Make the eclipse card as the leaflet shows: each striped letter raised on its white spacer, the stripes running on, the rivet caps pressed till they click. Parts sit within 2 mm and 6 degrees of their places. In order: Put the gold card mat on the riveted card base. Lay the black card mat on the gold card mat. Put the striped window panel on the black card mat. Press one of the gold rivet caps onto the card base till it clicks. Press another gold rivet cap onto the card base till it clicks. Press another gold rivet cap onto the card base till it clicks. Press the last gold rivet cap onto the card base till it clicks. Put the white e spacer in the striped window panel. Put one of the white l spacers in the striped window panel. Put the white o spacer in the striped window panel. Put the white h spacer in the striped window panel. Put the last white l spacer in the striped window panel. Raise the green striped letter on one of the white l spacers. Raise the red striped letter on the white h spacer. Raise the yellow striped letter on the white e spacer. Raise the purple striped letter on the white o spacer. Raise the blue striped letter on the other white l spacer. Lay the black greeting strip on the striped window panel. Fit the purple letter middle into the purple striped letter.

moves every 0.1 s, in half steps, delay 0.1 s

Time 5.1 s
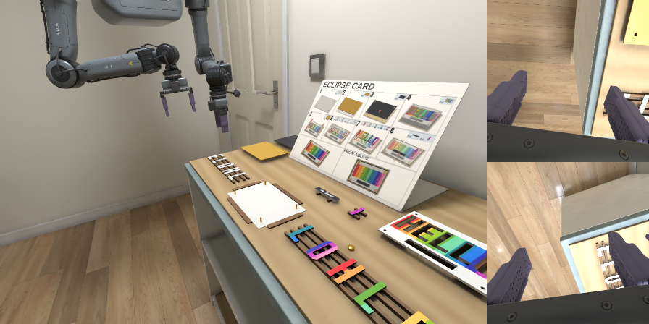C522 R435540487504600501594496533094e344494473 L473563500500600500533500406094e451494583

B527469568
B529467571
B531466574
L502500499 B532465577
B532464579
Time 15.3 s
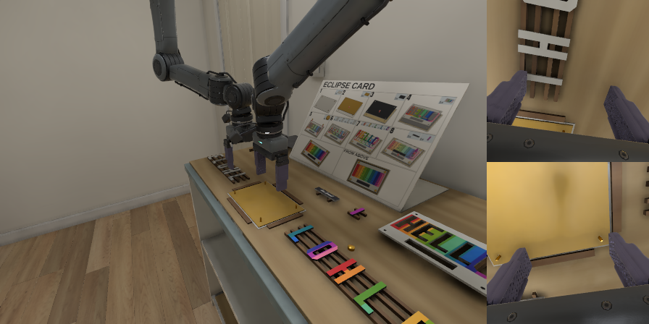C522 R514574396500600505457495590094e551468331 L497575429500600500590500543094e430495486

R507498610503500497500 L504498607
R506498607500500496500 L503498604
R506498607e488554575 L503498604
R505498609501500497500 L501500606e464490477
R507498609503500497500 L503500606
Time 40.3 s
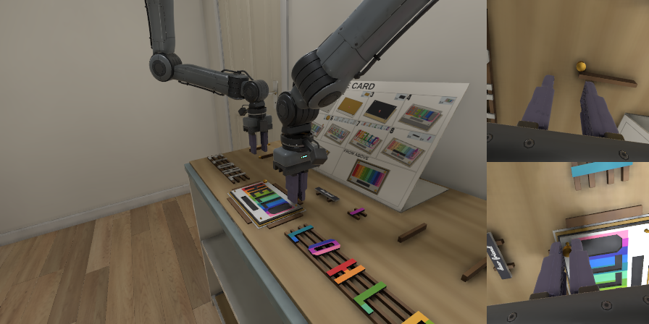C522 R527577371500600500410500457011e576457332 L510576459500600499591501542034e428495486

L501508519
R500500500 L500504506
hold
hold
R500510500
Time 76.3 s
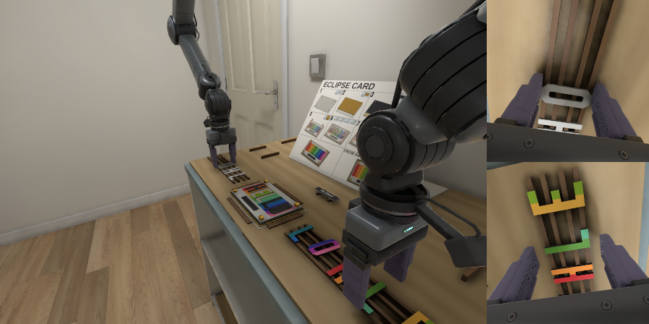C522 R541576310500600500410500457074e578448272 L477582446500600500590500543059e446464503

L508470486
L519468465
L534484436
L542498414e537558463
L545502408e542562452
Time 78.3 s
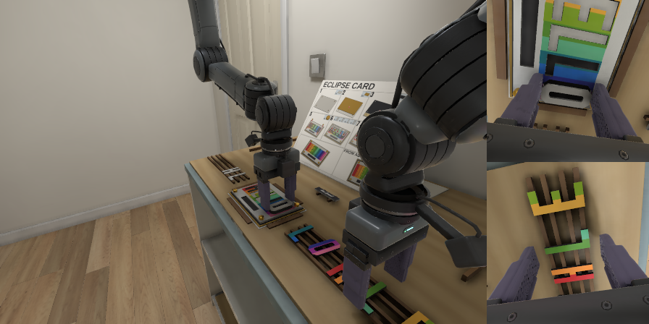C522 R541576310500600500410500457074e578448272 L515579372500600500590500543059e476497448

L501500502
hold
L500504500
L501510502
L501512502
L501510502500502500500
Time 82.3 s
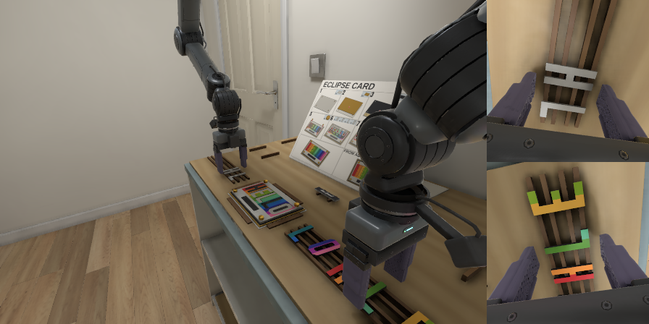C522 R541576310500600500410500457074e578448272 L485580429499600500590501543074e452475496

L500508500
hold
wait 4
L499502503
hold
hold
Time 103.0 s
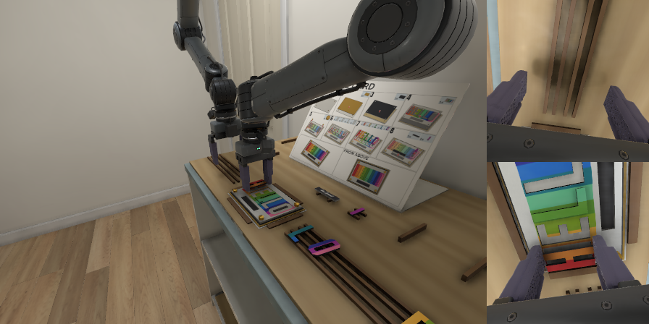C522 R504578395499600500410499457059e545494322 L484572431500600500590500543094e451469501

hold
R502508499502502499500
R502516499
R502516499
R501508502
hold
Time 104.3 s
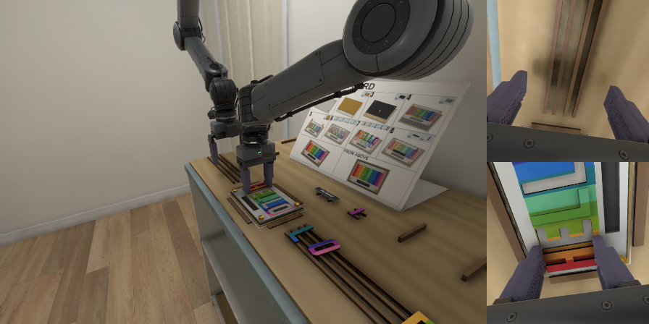C522 R505581395500600501410500457059e544494322 L484572431500600500590500543094e451469501

R501502502499500498510
R501502502499500498506
hold
hold
R499498498
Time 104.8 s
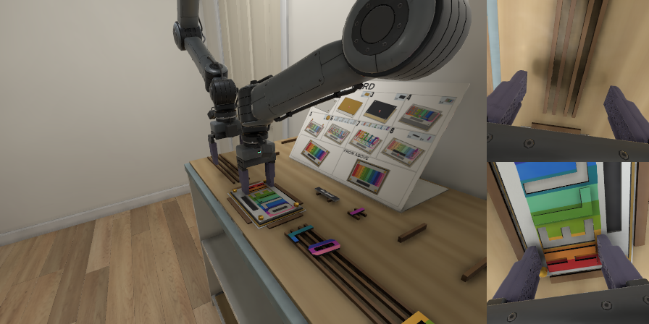C522 R505581395500600500410500457069e544495323 L485572431500600500590500543094e451469501

R502478493
R508460482500500500509
R523470453
R534490421
R539498404
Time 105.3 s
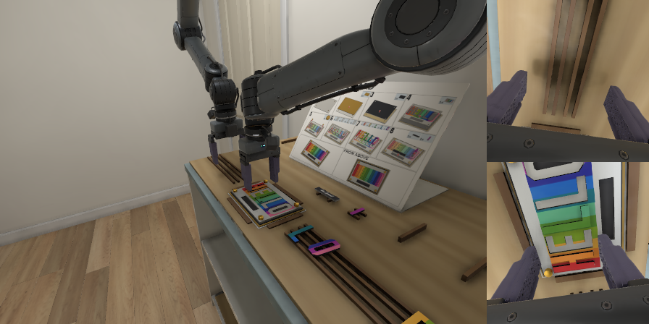C522 R508575388500600500410500457074e550493318 L484572432500600500590500543094e451469501

R541500405
R542500407
R540500406
R540502406
R542502407
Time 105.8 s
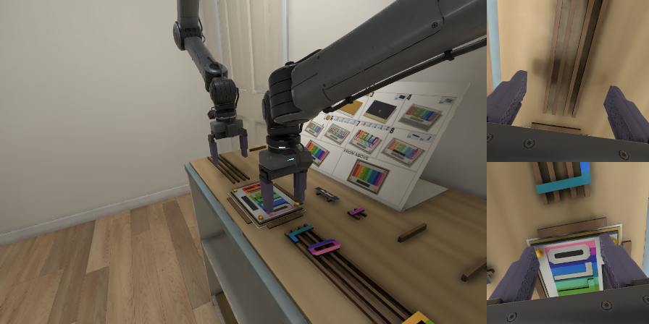C522 R519575362500600500410500457074e560482296 L485572431500600500590500543094e451469501

R542500407
R542500407
R540500408
R540500408
R542500407
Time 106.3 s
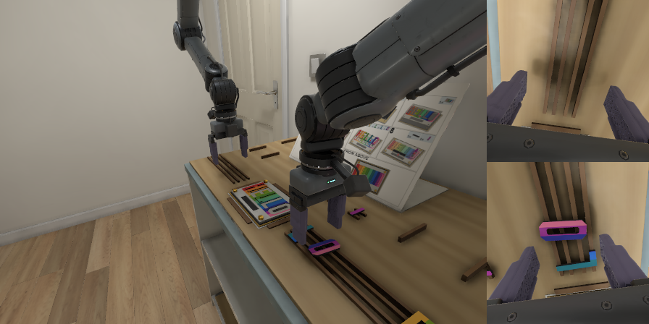C522 R532575334500600500410500457074e571462278 L484572431500600500590500543094e451469501

R541500405
R540500406
R540500408
R540500408
R540502412500502500500
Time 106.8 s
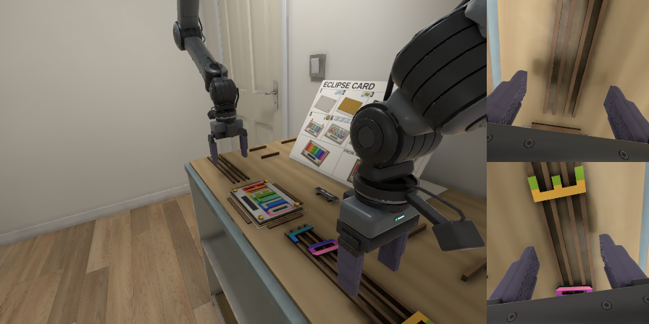C522 R542575311500600500410500457074e578449273 L484572431500600500590500543094e451469501

R530506433
R518510457
R507508480
hold
R502500499
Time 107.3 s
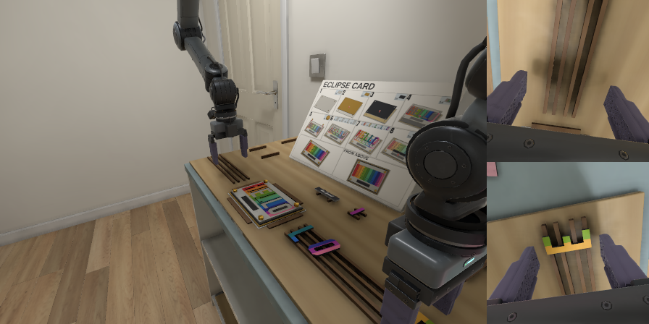C522 R548577297500600500409500458074e581442271 L484572431500600500590500543094e451469501

hold
R500502500500500500492
R500512500500498500500
R502522499
R503522501
R500516500
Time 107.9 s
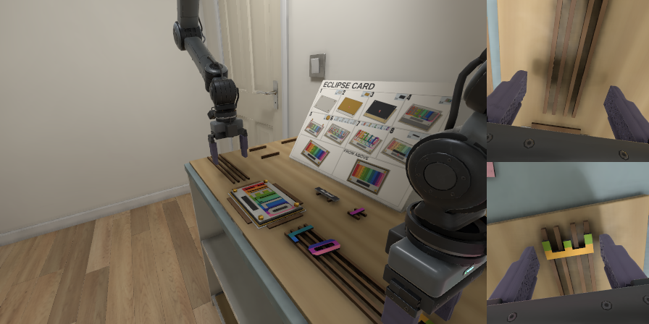C522 R548580297500600500410500457066e580445272 L484572431500600500590500543094e451469501

R500510500
hold
R500500500
R499498498500500500460
R499500498500500500460
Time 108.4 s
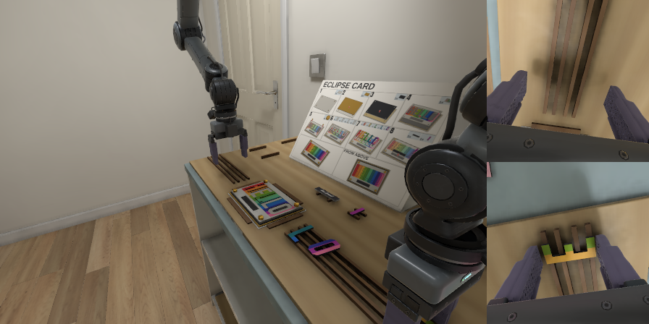C522 R548581297500600500410500457059e580446272 L484572431500600500590500543094e451469501

R498500501500500500490
R499500503500500500490
R499496503500500500490
R495480510
R488466526
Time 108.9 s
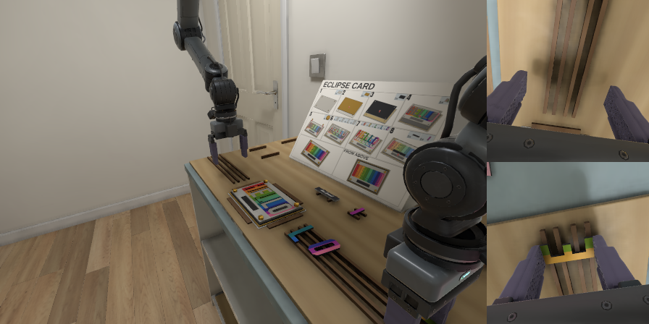C522 R548580298500600500410500457059e580445272 L484572431500600500590500543094e451469501

R476474556
R463490584
R456500600
R456502598
R456500598
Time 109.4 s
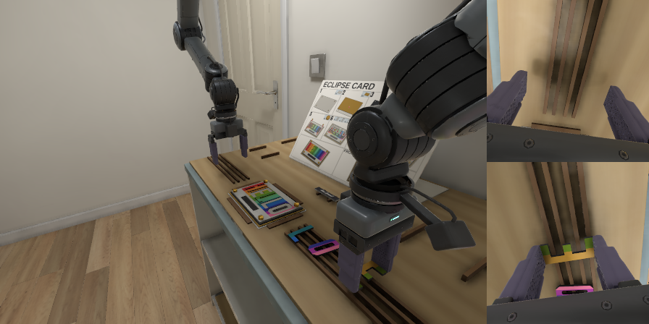C522 R538576320500600500410500457059e575453274 L484572431500600500590500543094e451469501

R456500600
R458500599e468564535
R457500597
R457500597
R455500596
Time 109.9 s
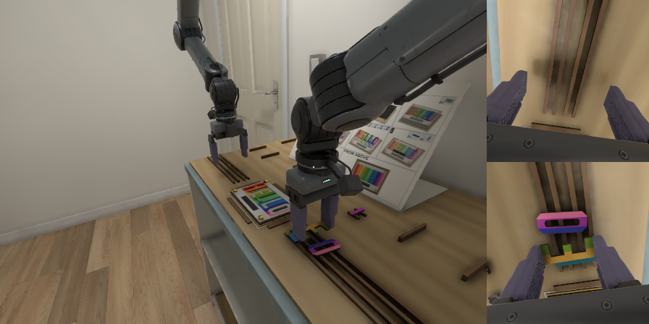C522 R526576347500600500410500457059e565471284 L484572431500600500590500543094e451469501

R456500600
R456500598
R456500598
R457500597
R457500597
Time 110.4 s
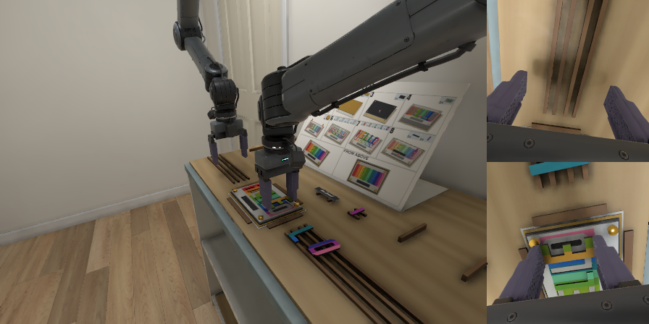C522 R514576374500600500410500457059e555487304 L484572431500600500590500543094e451469501

R460500592
R469506571
R481512546
R490510519
hold
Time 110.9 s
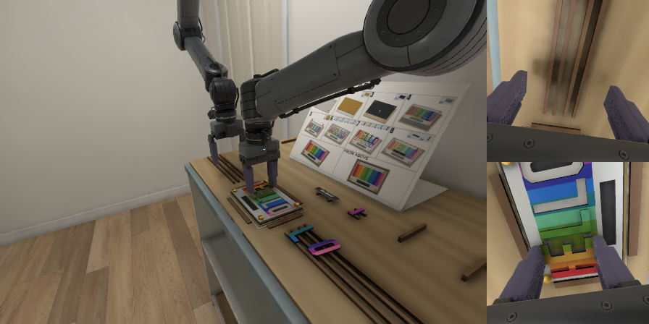C522 R507578391500600500410500457059e547494318 L484572432500600500590500543094e451469501

R500500500
hold
R500502500
R500510500
R500516500501502502500
R500514500
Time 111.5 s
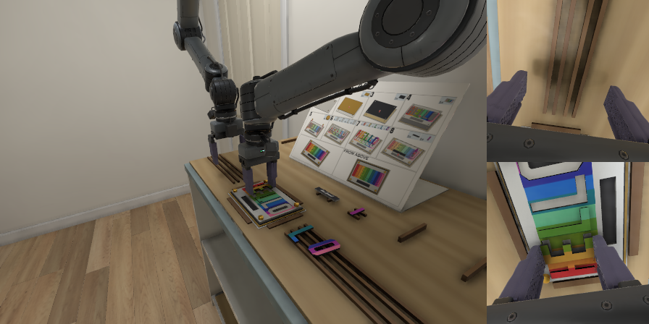C522 R506580391500600500410500457059e546493318 L484572431500600500590500543094e451469501

R500508500
R502504499
hold
hold
R500502500498500501510
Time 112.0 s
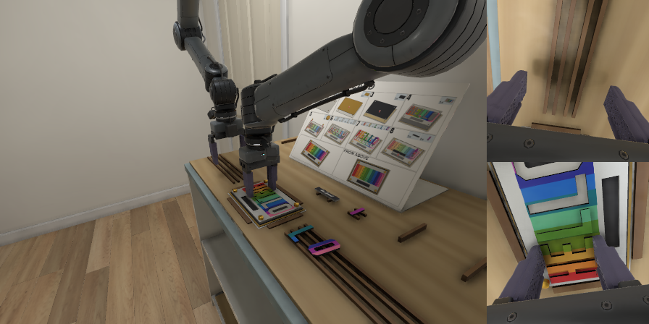C522 R507581391500600501409500458059e545493318 L484572431500600500590500543094e451469501

R500502500498500501506
hold
hold
hold
R502502499
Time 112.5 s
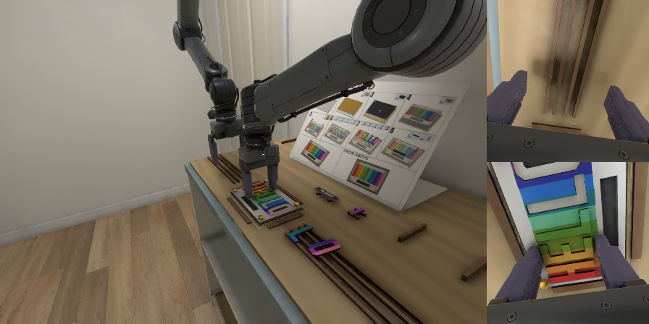C522 R506581391500600500409500458065e545493318 L484572431500600500590500543094e451469501

R503490497
R506468493
R513462472500500500509
R524478438
R534494415
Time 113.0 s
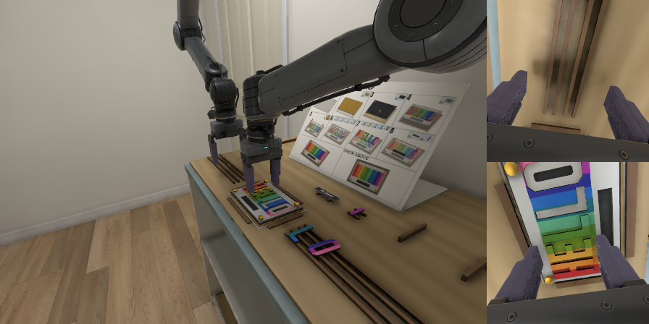C522 R510575384500600500409500458065e552491312 L484572432500600500590500543094e451469501

R538500409
R538500409
R536500409
R536500409
R536500409
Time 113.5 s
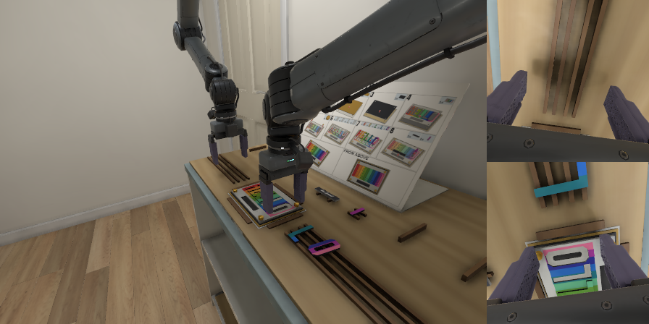C522 R520575359500600500409500458074e560478291 L484572431500600500590500543094e451469501

R536500409
R538502413
R532504426
R521508447
R513510472
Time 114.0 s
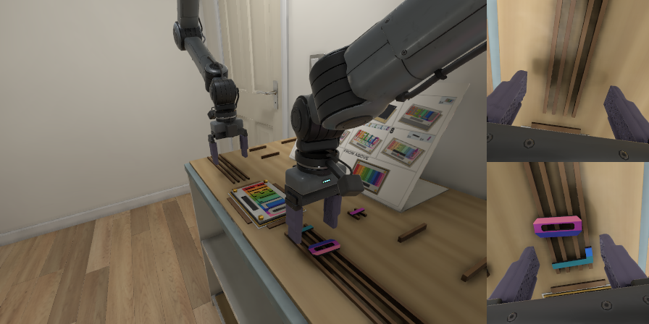C522 R529576337500600500409500458074e567465279 L485572431500600500590500543094e451469501

R505506490
hold
hold
R503504503500506500492
R507508506500514500500
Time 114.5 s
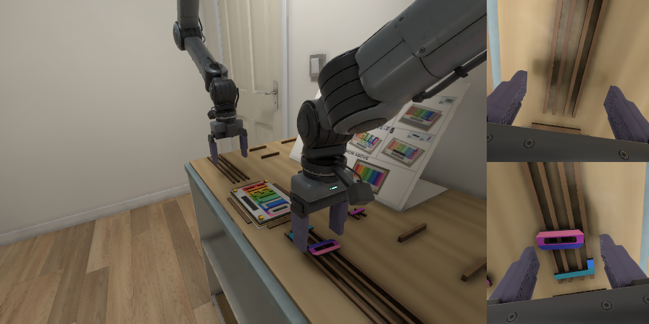C522 R530577336500600500408500460074e568464279 L484572431500600500590500543094e451469501

R509512507500516500500
R507516508500514500500e499510509
R504518505500508500500
R503516503
R500510500
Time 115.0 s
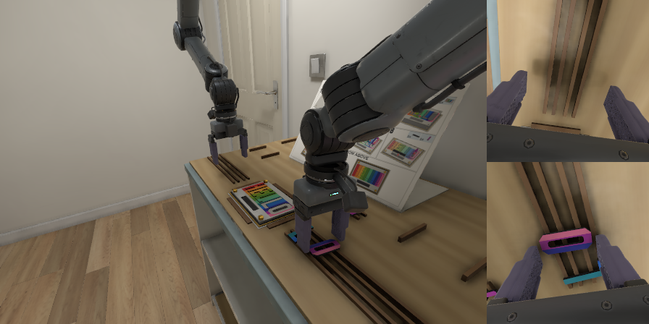C522 R531581338500600500405500469066e567466280 L484572431500600500590500543094e451469501

hold
hold
R500500500500500500460
R500500500500500500460
R500500500500500500460
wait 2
R500500500500500500460
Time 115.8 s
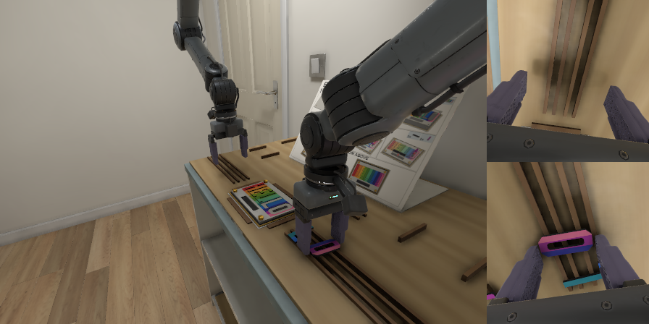C522 R531582338500600500405500469060e567467281 L484572431500600500590500543094e451469501

R500496500500500500490
R496480508500500500490
R490466519500498500490
R477474547500494500500
R466490575500492500500
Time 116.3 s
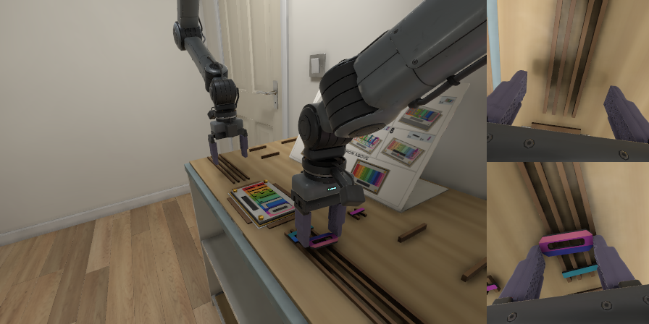C522 R530577341500600500405500468059e566468281 L485572431500600500590500543094e451469501

R459500590500492500500
R458500588499492498500
R460500586499490498500
R460502581500490500500
R472508562
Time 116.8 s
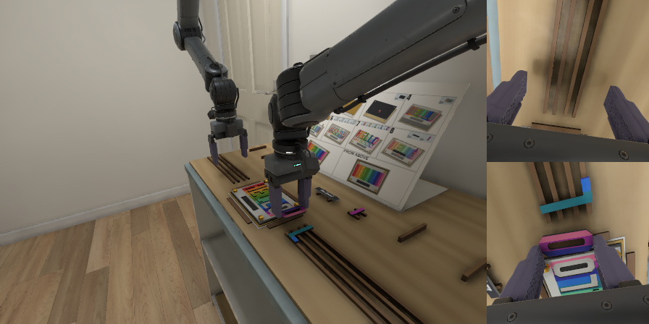C522 R519576365500600500409500460059e558483298 L484572431500600500590500543094e451469501

R484512536500496500500
R493508515
hold
hold
hold
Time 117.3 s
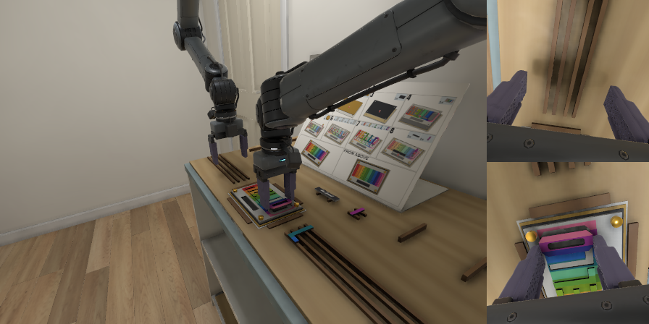C522 R515578372500600500410500457059e556486302 L484572431500600500590500543094e451469501

hold
R500510500
R500518500
R500516500501500502500
R500510500
hold
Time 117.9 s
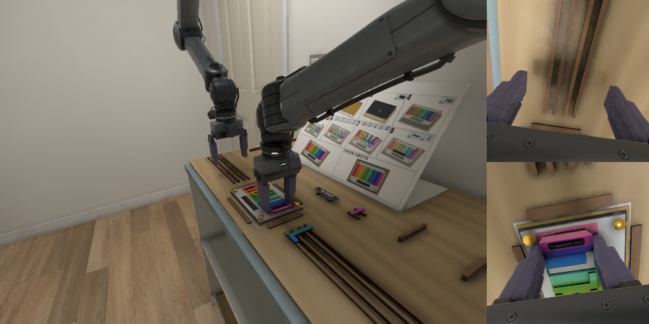C522 R515581372500600500410500457059e554486302 L484572432500600500590500543094e451469501

hold
R502502499501498497500
R504502499
R504502499500498500500
R504500499
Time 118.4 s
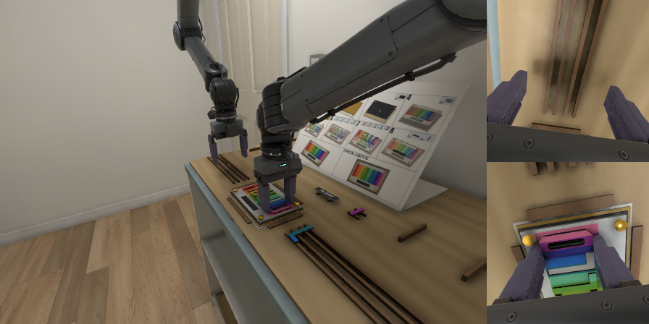C522 R515581372500600500410500457059e554486302 L484572431500600500590500543094e451469501

hold
R502502499
hold
hold
R500502500500500500510
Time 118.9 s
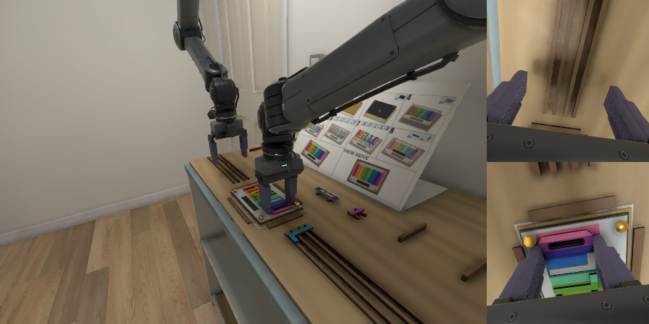C522 R516581372500600500410500456059e554486302 L484572431500600500590500543094e451469501

R500502500500500500505
hold
hold
hold
hold
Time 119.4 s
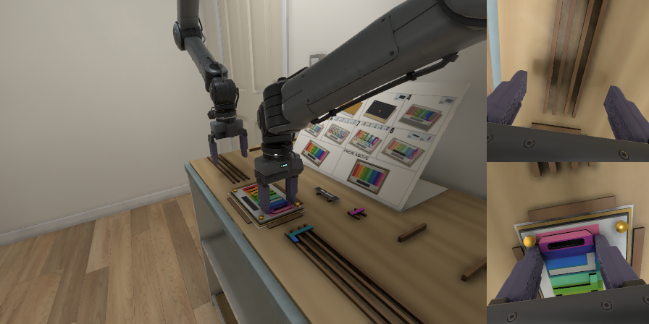C522 R516581372500600500410500456064e554486302 L484572431500600500590500543094e451469501

R501490497
R504468492
R510462471500500500510
R521478437
R527494413500502500500
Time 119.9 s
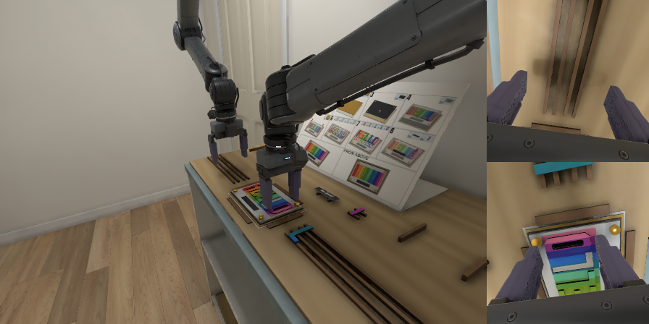C522 R518575365500600500410500456064e560482296 L484572432500600500590500543094e451469501

R529500408
R525504424500502500500
R518508446
R508508469
R504506488
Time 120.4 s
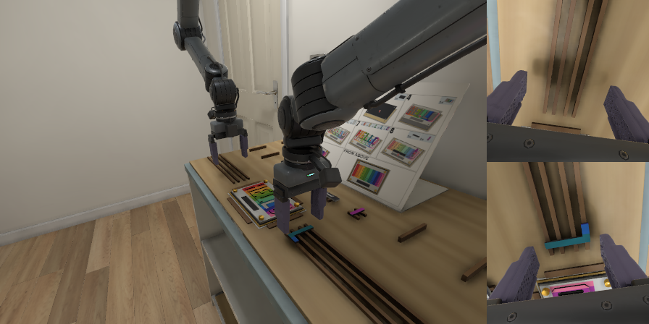C522 R524576347500600500410500457074e564472285 L485572431500600500590500543094e451469501

hold
hold
hold
R501510502500500500492
R503522501
R501522502
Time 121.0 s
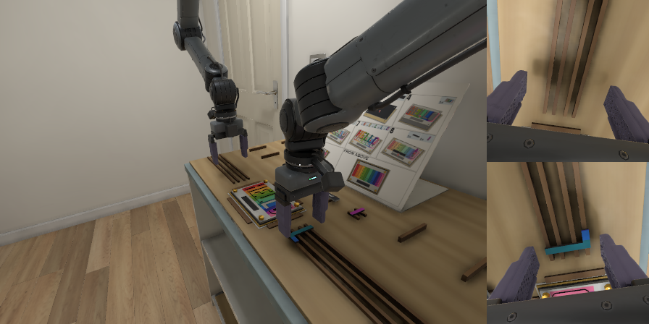C522 R524578346500600500409500457074e565472285 L484572431500600500590500543094e451469501

R500516500
R500510500
hold
hold
R500498500500500500460
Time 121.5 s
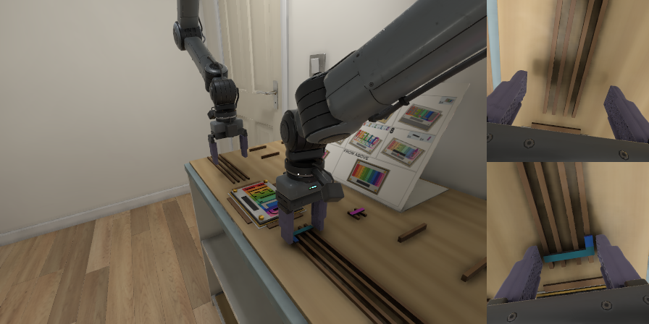C522 R524582347500600500410500457066e563473286 L484572431500600500590500543094e451469501

R500500500500500500460
R500500500500500500490
R500500500500500500490
R499496503500500500490
R494480513
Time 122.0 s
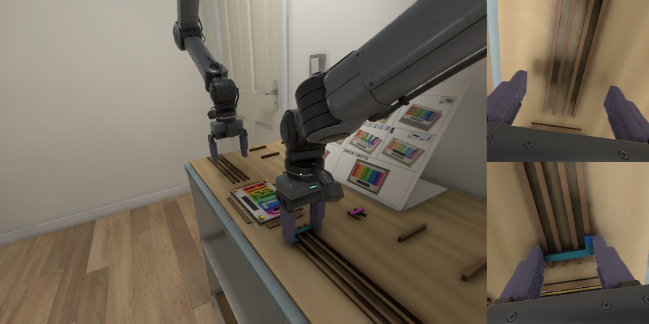C522 R524581347500600500410500457059e563473286 L484572431500600500590500543094e451469501

R490466529
R478474560
R465492590
R460500605e471560575
R463500599e472554579
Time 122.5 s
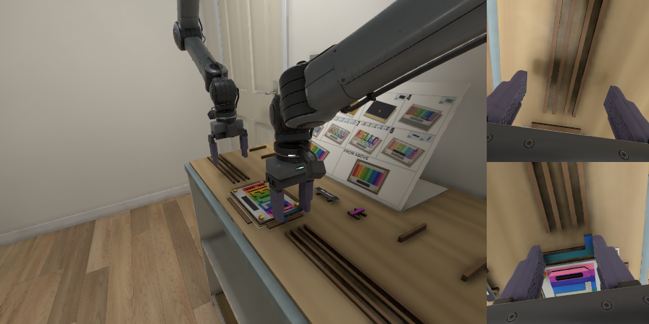C522 R520576359500600500409500458059e560479292 L485572431500600500590500543094e451469501

R473506576e472538562
R482514548e476524539
R491510522
hold
R500500500
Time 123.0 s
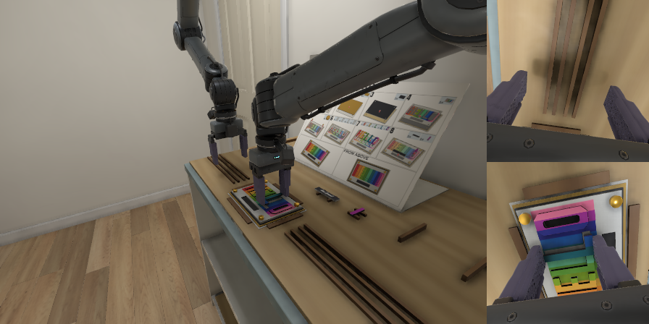C522 R513578377500600500410500457059e554489306 L484572431500600500590500543094e451469501

hold
R500502500
R500510500
R500516500498500501500
R500514500
R502510499
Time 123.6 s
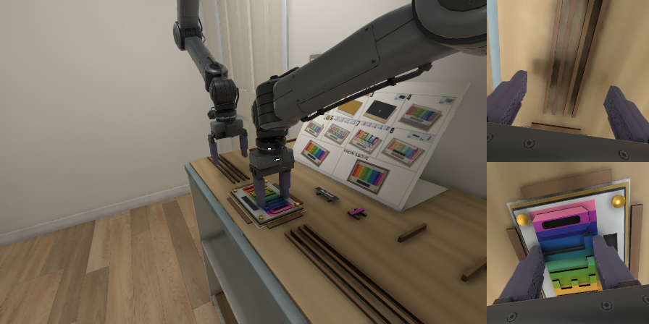C522 R513580377500600500409500457059e553489306 L484572431500600500590500543094e451469501

hold
hold
R500502500500500500510
R500502500500500500506
hold
hold
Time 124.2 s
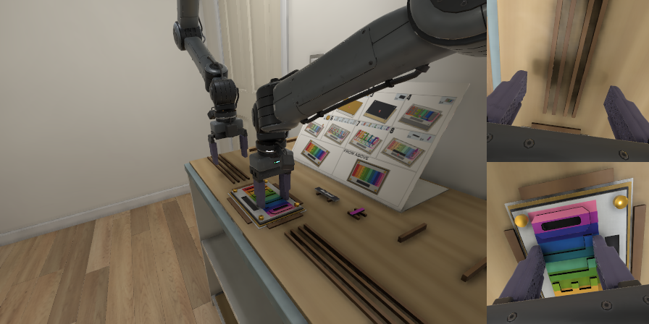C522 R513581377500600500409500457059e552489307 L484572431500600500590500543094e451469501

R504498500
R506480500
R513462501500500500471
R545468507
R578486514
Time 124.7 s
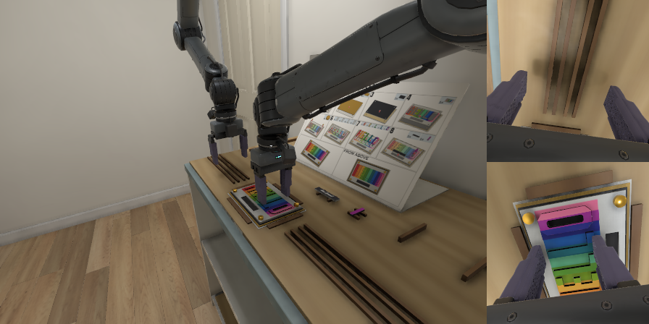C522 R516576378500600500410500457043e556487304 L484572431500600500590500543094e451469501

R591496515
R593500514
R593500514
R587500514
R566506511
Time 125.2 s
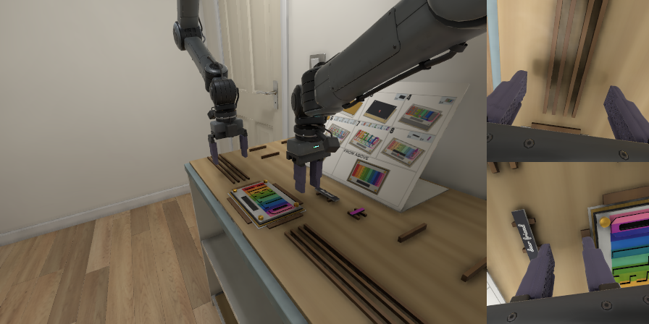C522 R540575381500600500410500457036e547485299 L485572431500600500590500543094e451469501

R543510507
R522508502
hold
R500500500
hold
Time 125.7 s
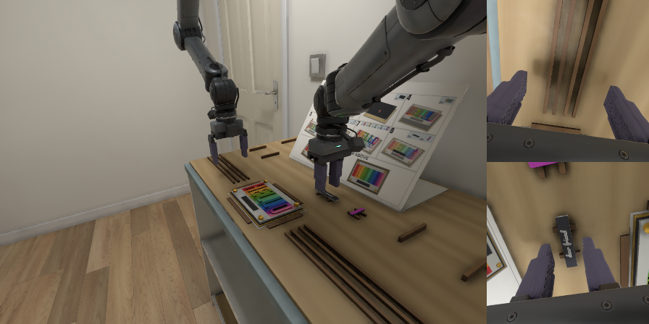C522 R549577383500600500409500457036e544485300 L484572431500600500590500543094e451469501

hold
hold
R500512500500500500485
R502524499
R503524501
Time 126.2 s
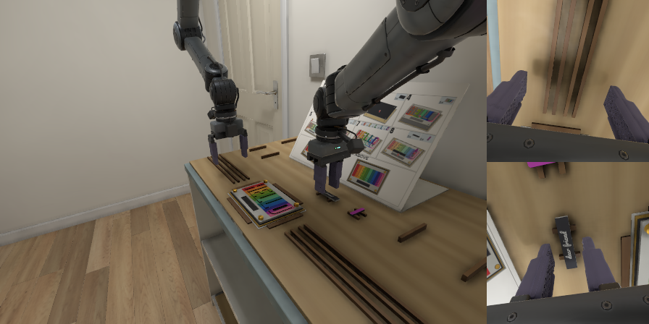C522 R549578383500600500410500457036e545486300 L484572431500600500590500543094e451469501

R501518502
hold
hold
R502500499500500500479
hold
